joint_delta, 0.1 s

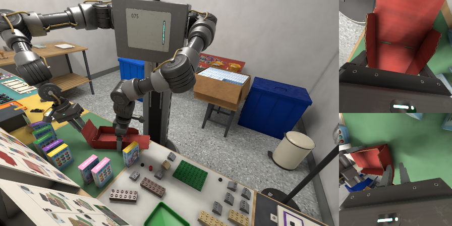R joints 82 42 -117 102 -42 6 -47, 456 -219 78, -10 40 -91, 21 -89 -41, 20. L joints 74 -5 -117 86 -56 -16 102, 414 -46 13, 3 -14 -99, 98 22 0, 108. Torso joints 812. Base. Camera 935 256 592, -81 -11 -57, -20 98 8

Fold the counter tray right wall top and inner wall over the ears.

R474493521503529513506500 L498500499497503500497495 B500500500
